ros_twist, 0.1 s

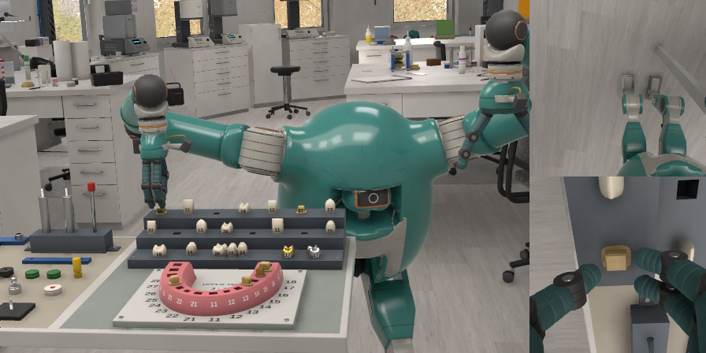R 249 -467 104, 0 1 -100, 99 -17 0, 24, tips 0 -21 146, 12 20 147, -12 20 147. L 499 199 208, 0 0 -100, 0 -100 0, 126, tips 0 75 145, 12 -74 147, -12 -74 147. Base. Camera 1867 -270 510, -97 2 -22, 3 100 -4

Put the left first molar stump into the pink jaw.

right_twist: {linear: {x: -0.008, y: -0.004, z: -0.050}, angular: {x: -0.08, y: -0.04, z: -0.09}}
right_gripper: {position: 0.024}
right_thumb: {thumb_x: 0.000, thumb_y: 0.000, thumb_z: 0.000}
right_index: {index_x: 0.000, index_y: 0.000, index_z: 0.000}
right_middle: {middle_x: 0.000, middle_y: 0.000, middle_z: 0.000}
left_twist: {linear: {x: 0.000, y: 0.000, z: 0.000}, angular: {x: 0.00, y: 0.00, z: 0.00}}
left_gripper: {position: 0.126}
left_thumb: {thumb_x: 0.000, thumb_y: 0.000, thumb_z: 0.000}
left_index: {index_x: 0.000, index_y: 0.000, index_z: 0.000}
left_middle: {middle_x: 0.000, middle_y: 0.000, middle_z: 0.000}
cmd_vel: {linear: {x: 0.000, y: 0.000}, angular: {z: 0.00}}
